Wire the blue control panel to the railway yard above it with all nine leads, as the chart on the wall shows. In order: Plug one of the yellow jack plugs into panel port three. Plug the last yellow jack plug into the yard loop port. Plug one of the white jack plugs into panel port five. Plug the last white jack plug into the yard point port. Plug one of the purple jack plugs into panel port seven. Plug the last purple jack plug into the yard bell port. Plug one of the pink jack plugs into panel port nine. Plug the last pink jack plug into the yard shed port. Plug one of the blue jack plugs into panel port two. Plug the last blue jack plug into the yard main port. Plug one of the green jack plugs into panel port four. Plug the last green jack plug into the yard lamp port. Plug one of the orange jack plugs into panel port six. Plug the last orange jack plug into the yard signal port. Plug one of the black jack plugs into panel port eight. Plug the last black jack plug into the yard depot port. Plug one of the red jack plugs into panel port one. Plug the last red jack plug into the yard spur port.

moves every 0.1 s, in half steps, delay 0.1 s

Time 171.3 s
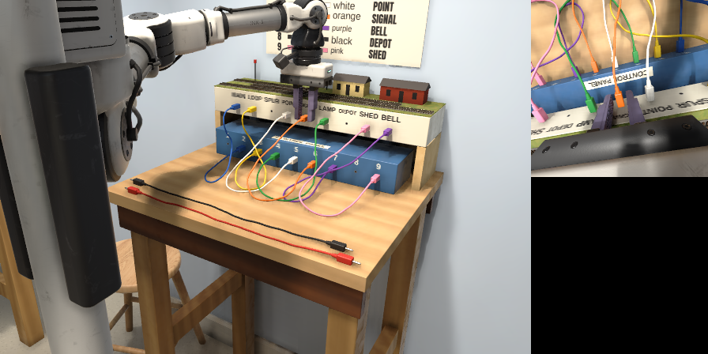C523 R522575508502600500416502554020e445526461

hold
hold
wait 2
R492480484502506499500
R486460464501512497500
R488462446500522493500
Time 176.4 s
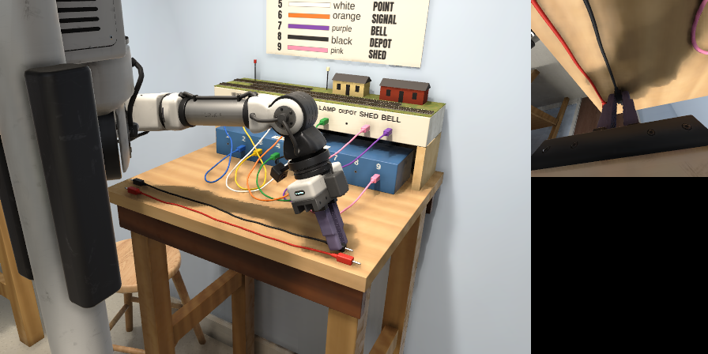C523 R530603413535591476555500583011e425558459

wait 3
R501472502500496500500
R501444502500488500500
R502436503500478500500
R504442507500468500500
R509446513500462500500e504456507
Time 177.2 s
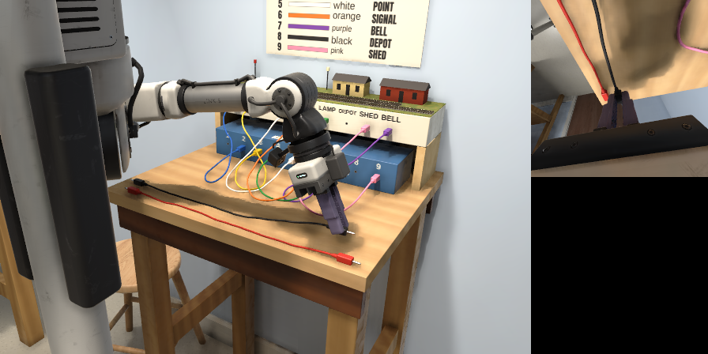C523 R530593414538591481545500589011e426552460

R513448520500460500500
R519452526500460500500
R522458533500460500500
R526466540500460500500
R529472543500460500500
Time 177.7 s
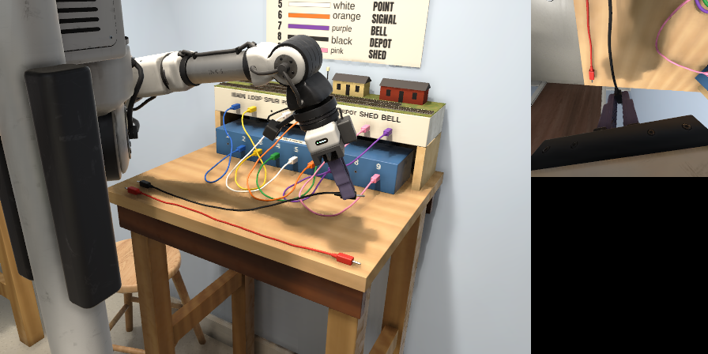C523 R534581420541591494513501599011e429543461

R531480547502462499500e521468503
R530486550502462499500
R530488550500460500500
R530490550500460500500
R530490550502460499500
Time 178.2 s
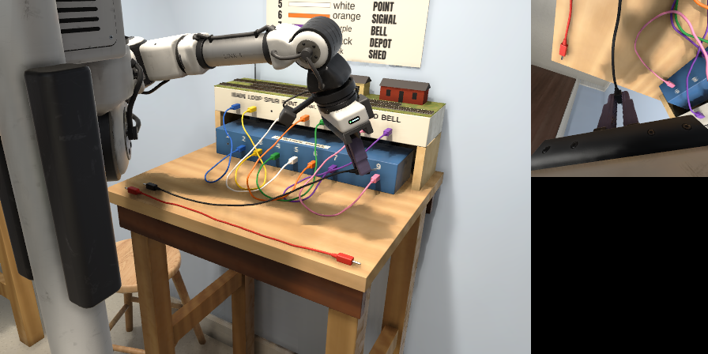C523 R542576432540591509477501597011e436536462

R530490550502462499500e529476500
R530490550500462500500
R530490550500460500500
R530490550500460500500
R527492549502460499500
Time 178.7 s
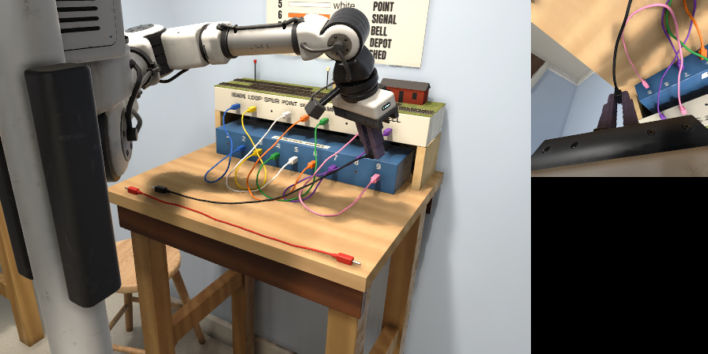C523 R551573447533591523440501580011e447530462

R527496549502462499500e540486495
R528504546500462500500e542486494
R527520542500468500500e534500497
R521538536502478499500e528514499
R514554525502488499500e516526502
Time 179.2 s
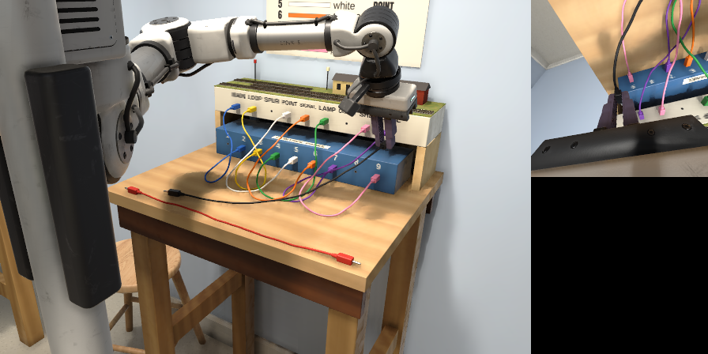C523 R558574458524591532419501558011e456528461

R506564513e507530503
R497566509e493532504
R487558513e486530504
R469534525e466522506
R451514535e448508505
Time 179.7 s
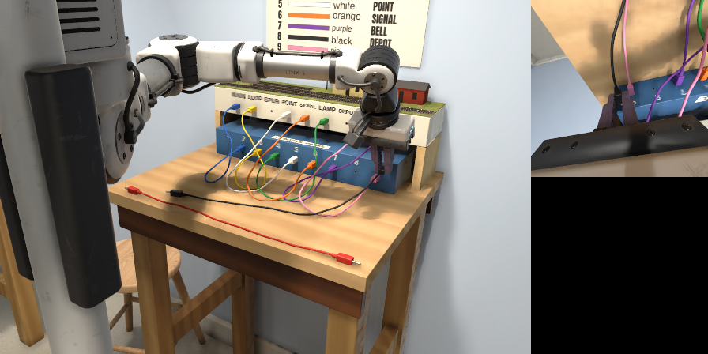C523 R558591463523591534416501554011e454537462

R444506539e440500503
R447510540498500501500
R461520532
R475528524
R489520512
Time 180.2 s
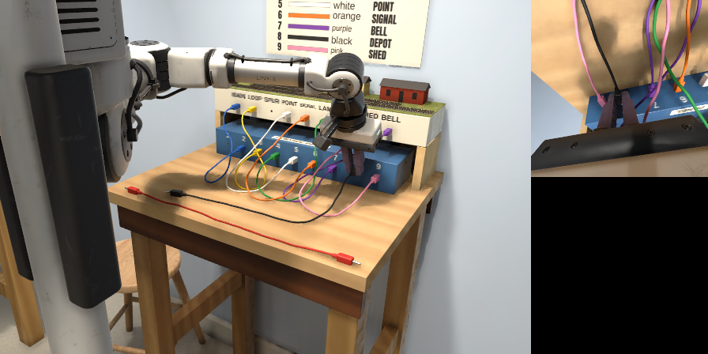C523 R546594472523591534416501554011e442538462

R496508505
hold
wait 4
R503500501
R505500504
R506500506
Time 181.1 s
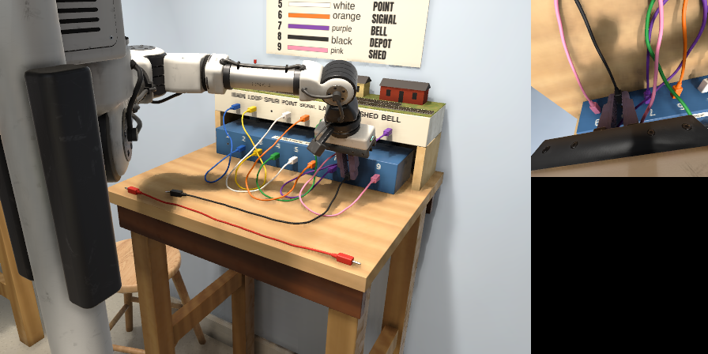C523 R545597474523591534416501554011e441540462

R507500507
R505500508
R507500510
R507500510
R507500510
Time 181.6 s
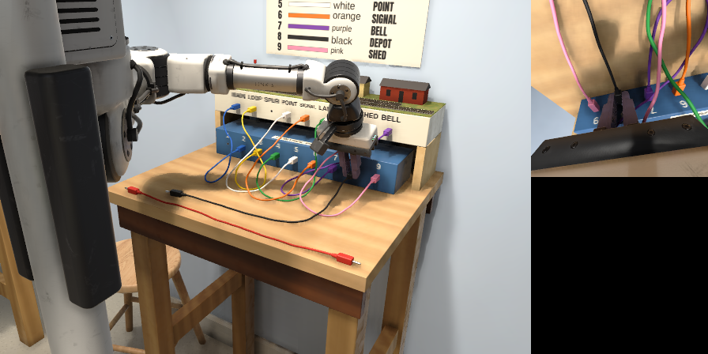C523 R546597476522592533416501554011e443541462

R508500512
R508498512
R509500513
R511500517
hold
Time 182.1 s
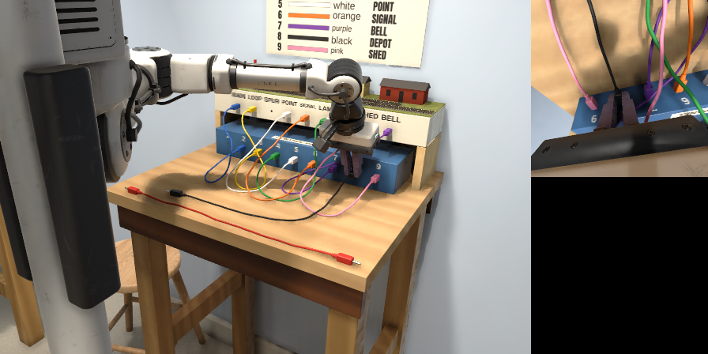C523 R548597478522592533416501554011e444541462

R503500505e500494500
R501500502
R500500500
hold
hold
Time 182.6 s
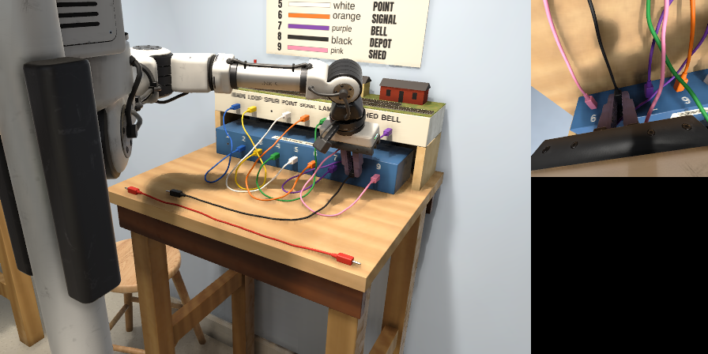C523 R548597478522592534416501554011e444540462

R500498500500500500514
R500498500500500500509
hold
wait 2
R500502500
hold
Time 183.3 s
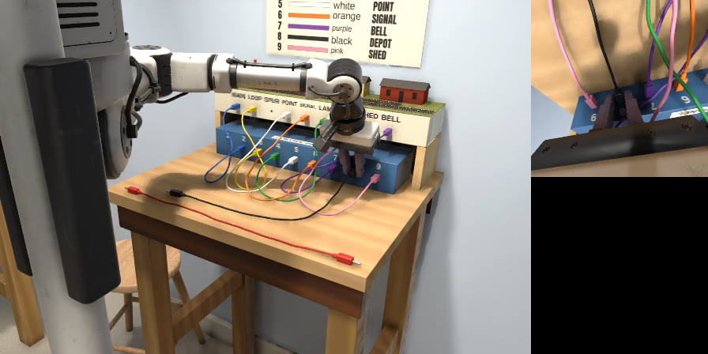C523 R548597478522591534416501554020e444540462

hold
hold
R487480480
R474460460500498500500
R464450452499490498500e472468497
R459454453493478497500
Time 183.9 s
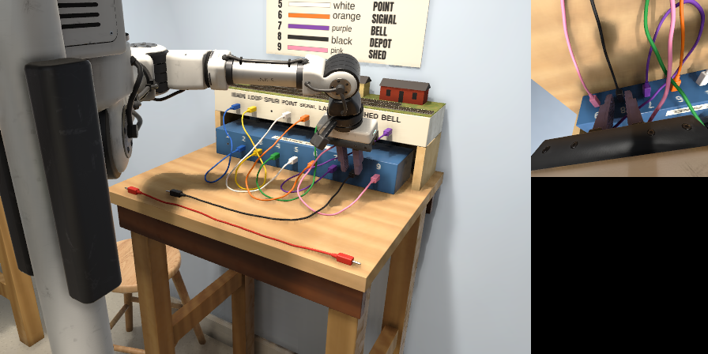C523 R545593474522591534416501554020e441538462

R452462460492470498500
R448470467491464497500
R441478476491462497500
R437486481491462497500e460488493
R435492488489462498500
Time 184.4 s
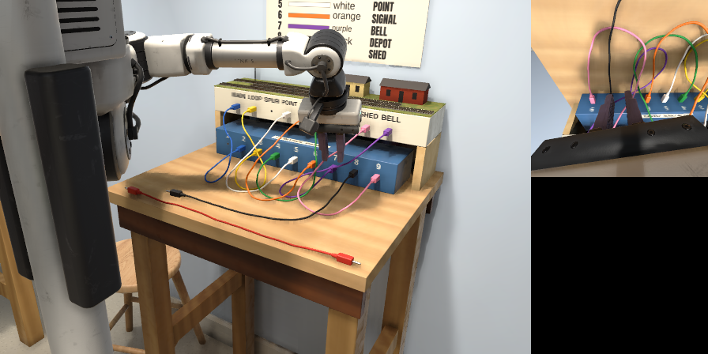C523 R530583464515593533403507525020e431533461

R432498494489462498500
R432504502489462498500
R433506503491464497500
R433508503492464498500
R433508503492462498500e449506484
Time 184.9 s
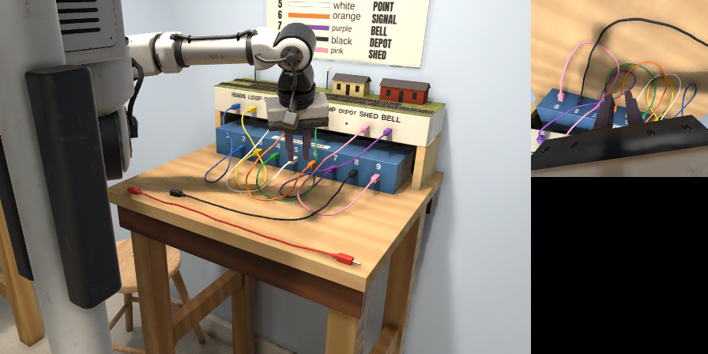C523 R514583463508596528401510494020e419535458

R433508503491462497500e444506480
R432508502491464497500e441506476
R433508503491464497500
R433506503489464498500
R433506503489462498500
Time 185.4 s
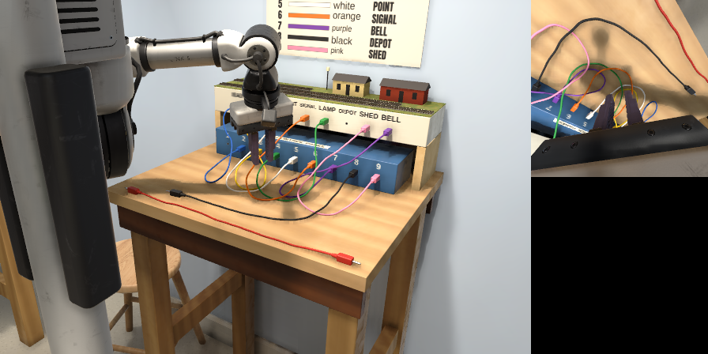C523 R496585464502597522409511460020e404537453

R435506502491462497500
R435508502492464498500
R433508503492464498500
R435508502491462497500e448508460
R435506502491462497500e450484456
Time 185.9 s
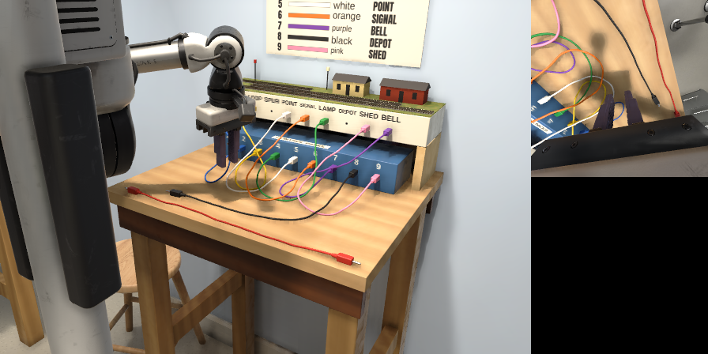C523 R476587465499599512431508428020e387542441

R435508502491464497500e449470452
R435512502491464497500e451484451
R435514502489464498500
R439520502492464498500
R452524503494472499500
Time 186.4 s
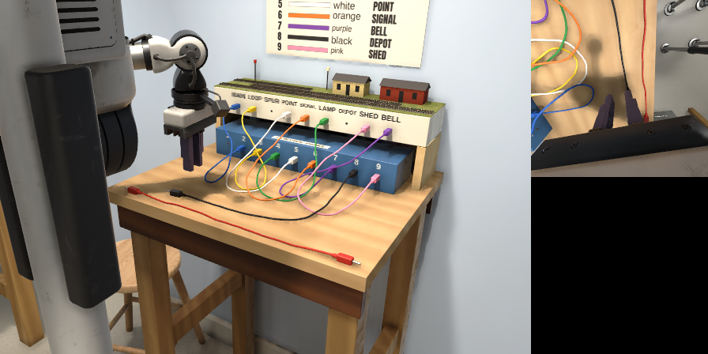C523 R459590465499600503460502408020e375540429

R467526500494482499500
R483518499
R494508502500498500500
hold
hold
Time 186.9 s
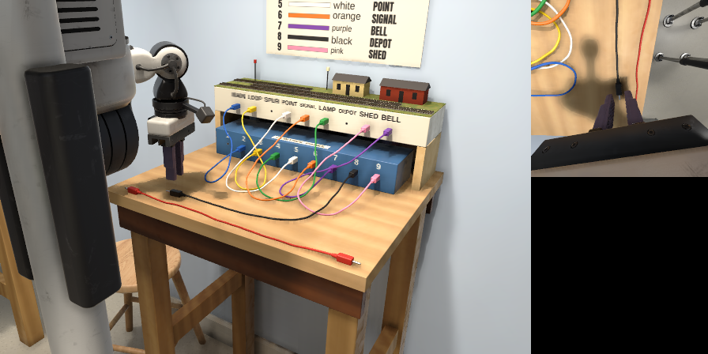C523 R453594466500600500471500404020e372543425

hold
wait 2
R500514500500510500500
R500530500500520500500
R500538500497522499500
R500538500499518498500
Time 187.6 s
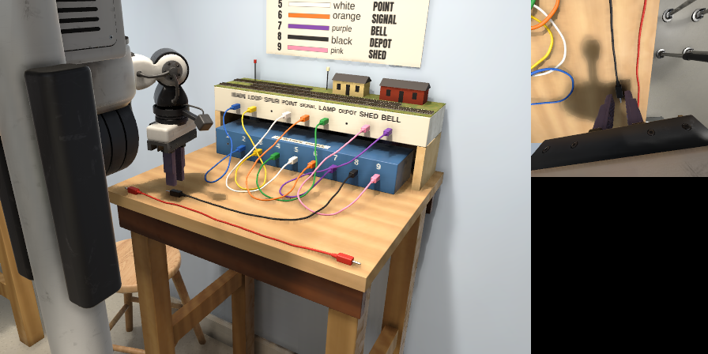C523 R453598466500600500462500408020e372545425

R500532500500512500500e499508498
R500524500
R500512500
R500504500
hold
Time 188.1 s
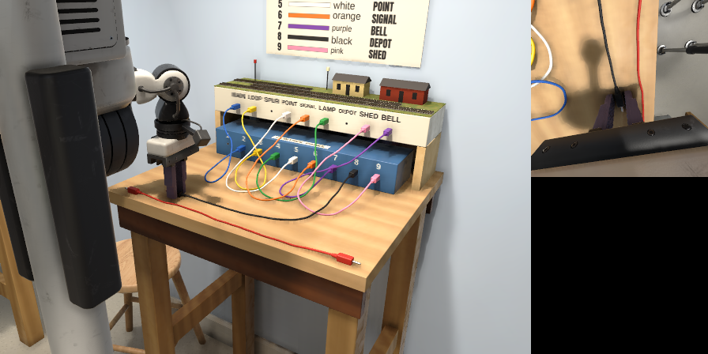C523 R453604466500600500456500410020e372548425

R500500500500500500480
hold
hold
hold
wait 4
R500470500500504500500
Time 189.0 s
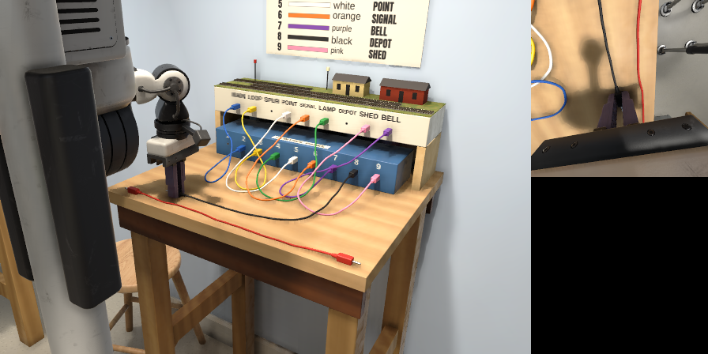C523 R453604466500600500456500410011e372548425

R503438501500510500500
R511422502500522500500
R525424505500534500500
R542432509500540500500e531460537
R557444510500540500500
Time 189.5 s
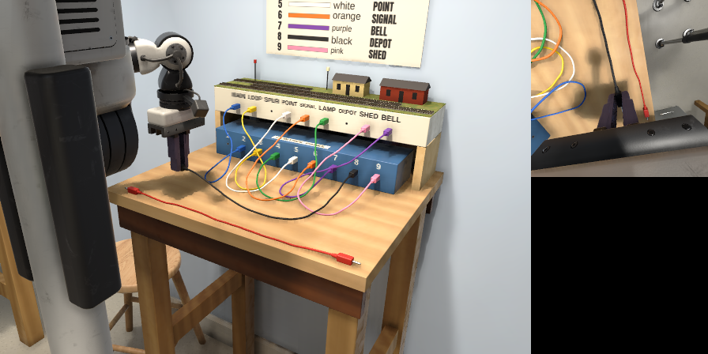C523 R458586467500600500436500423011e376539430

R570460512500538500500
R576472514500538500500
R579480515500540500500
R582484516499540498500
R584486515501538497500
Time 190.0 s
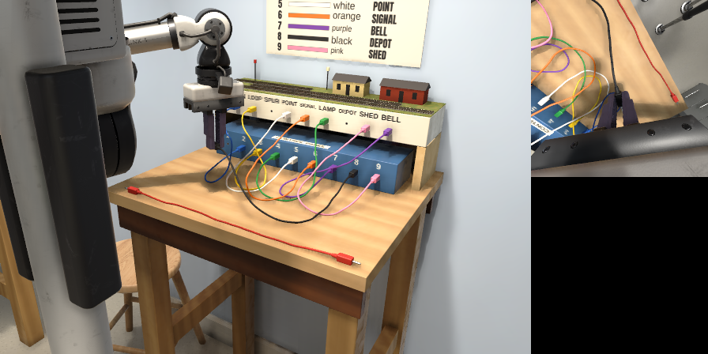C523 R478579470500600500413500451011e392535445

R584486515502538499500e572486544
R581486514502540499500e574486540
R581484514500540500500e576486536
R581486514500540500500
R582486516502540499500
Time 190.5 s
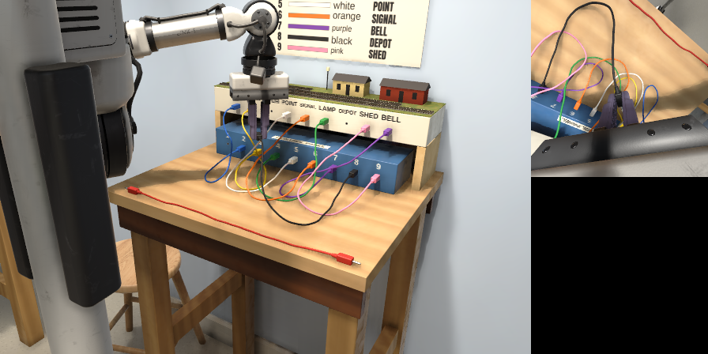C523 R498575474500600500402500482011e408532454

R582484516502538499500
R581484514502538499500
R581486514500540500500
R580488517500540500500e581488511
R581492521502538499500e579492508
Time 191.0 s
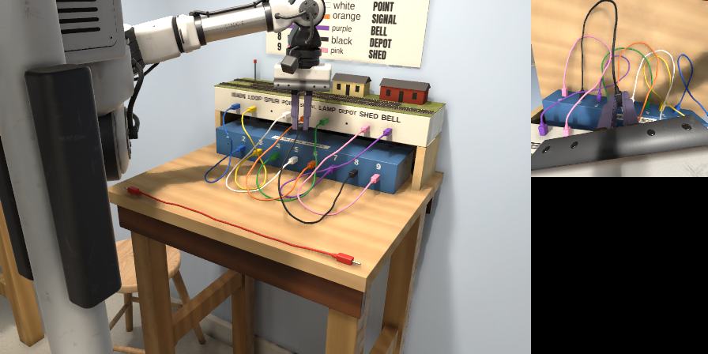C523 R520571478500600499402501519011e430531460

R578498528501538497500e577496504
R571508539501538497500
R561518546502536499500
R545524542502526499500
R527522535502514499500
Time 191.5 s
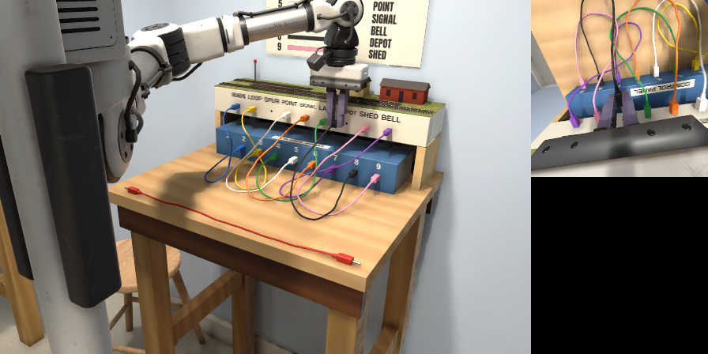C523 R539574488501600499415501552011e453532461

R511512521
R503504508
hold
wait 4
R501500502
R503500505
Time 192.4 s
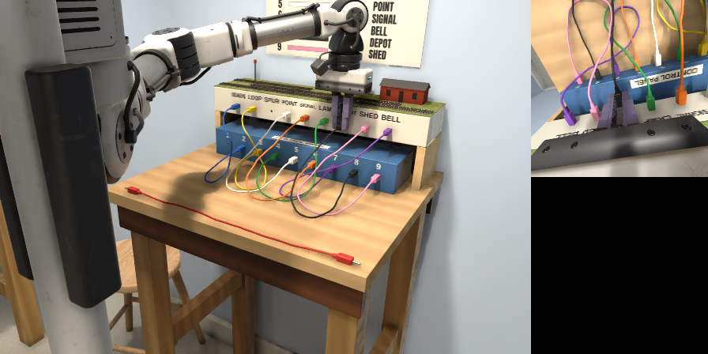C523 R541575491502600500416501554011e455532461

R504500507
R505500508
R505500508
R505500508
R507500510
